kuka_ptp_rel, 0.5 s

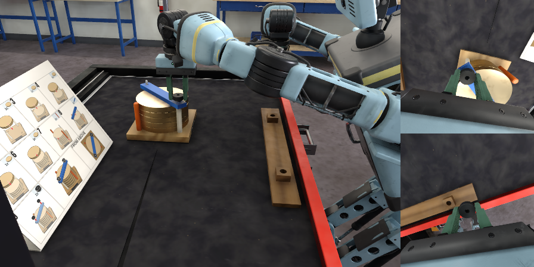R joints 131 35 -76 125 112 -102 -84, 357 -124 124, 0 -1 -100, -5 -100 1, 35. L joints 136 5 -96 41 105 -101 -49, 644 95 149, 0 0 -100, 100 8 0, 33. Torso joints 389. Base. Camera 409 950 528, 17 -85 -50, -98 -19 -1

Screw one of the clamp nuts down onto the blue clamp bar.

R: PTP_REL {A1 0.07, A2 0.03, A3 0.06, A4 -0.03, A5 0.06, A6 -0.05, A7 -0.03}
R: GRIP(0.0)
L: PTP_REL {A1 -0.40, A2 0.28, A3 1.56, A4 0.77, A5 -1.78, A6 -0.15, A7 -60.43}
L: GRIP(21.6)
